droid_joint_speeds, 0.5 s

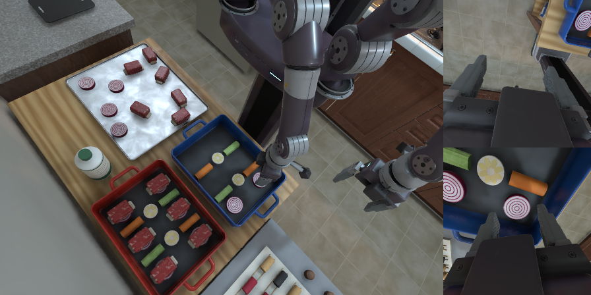R joints -61 61 20 62 0 37 121, 296 244 78, 0 0 -100, -87 -50 0, 63. L joints 58 15 20 122 0 23 -57, 216 446 231, 0 0 -100, 1 -100 0, 94. Torso joints 865. Base. Camera 638 256 774, -38 -21 -90, -72 67 15

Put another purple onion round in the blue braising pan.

[0.36, -0.59, 0.34, 0.67, -0.03, -0.42, -0.33, 0.19, 0.00, 0.00, 0.00, 0.00, 0.00, 0.00, -0.01, 0.00, 0.000, 0.000, 0.000, 0.000]
